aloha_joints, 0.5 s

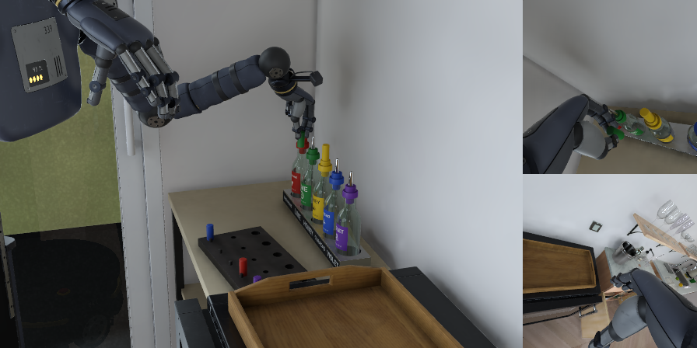R joints -7 133 23 126 101 -51 57, 456 -255 565, 0 0 -100, 100 0 0, 96, tips 15 -12 123, 21 106 124, 4 106 125, -13 107 122, -28 104 102. L joints 3 36 22 102 2 -98 56, 420 589 260, -1 0 -100, -23 -97 1, 7, tips 14 -35 123, 24 -57 125, 5 -58 125, -10 -42 56, -22 -42 51. Torso joints 898. Base. Camera 939 -1048 819, -33 87 -36, 93 36 0
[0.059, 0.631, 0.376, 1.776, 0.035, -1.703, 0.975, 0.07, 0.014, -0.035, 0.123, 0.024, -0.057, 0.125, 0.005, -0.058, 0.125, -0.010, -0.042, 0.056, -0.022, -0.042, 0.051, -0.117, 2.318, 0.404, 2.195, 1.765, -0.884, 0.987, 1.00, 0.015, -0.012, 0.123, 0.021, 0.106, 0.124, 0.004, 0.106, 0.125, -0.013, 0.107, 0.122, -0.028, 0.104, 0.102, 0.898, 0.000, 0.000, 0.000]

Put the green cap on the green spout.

[0.184, 0.723, 0.385, 1.577, 0.060, -1.653, 0.930, 0.00, 0.017, -0.053, 0.117, 0.022, -0.048, 0.121, 0.005, -0.049, 0.121, -0.011, -0.043, 0.056, -0.021, -0.042, 0.051, -0.116, 2.317, 0.403, 2.196, 1.764, -0.884, 0.987, 1.00, 0.015, -0.012, 0.123, 0.021, 0.106, 0.124, 0.004, 0.106, 0.125, -0.013, 0.107, 0.122, -0.028, 0.104, 0.102, 0.898, 0.000, 0.000, 0.000]
